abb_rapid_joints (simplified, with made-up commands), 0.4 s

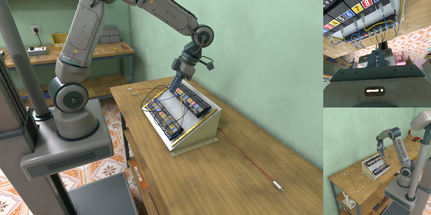R joints -14 23 -36 102 11 84 -9, 437 -95 224, -40 13 -91, -31 -95 0, 7. Torso joints 484. Base. Camera 124 -675 564, 35 76 -55, 91 -41 1
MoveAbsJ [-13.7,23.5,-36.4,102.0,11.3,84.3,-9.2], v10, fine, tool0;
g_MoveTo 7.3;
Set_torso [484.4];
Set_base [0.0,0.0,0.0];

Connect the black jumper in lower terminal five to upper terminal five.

MoveAbsJ [-15.9,35.6,-28.7,89.5,9.0,93.8,-15.2], v200, fine, tool0;
g_MoveTo 0.5;
